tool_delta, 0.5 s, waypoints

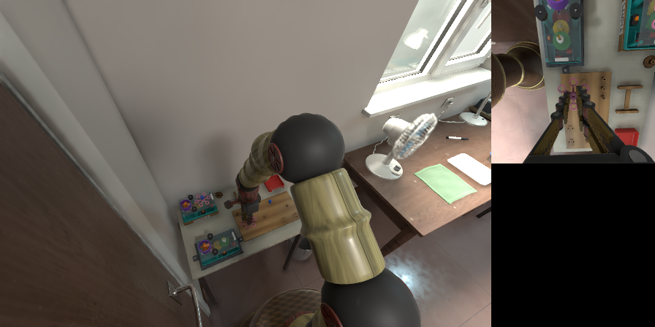R 14 853 448, 1 100 0, -39 0 92, 13. Camera 978, 0 74 67, 100 0 0

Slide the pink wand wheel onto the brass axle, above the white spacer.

R613478489500501500487
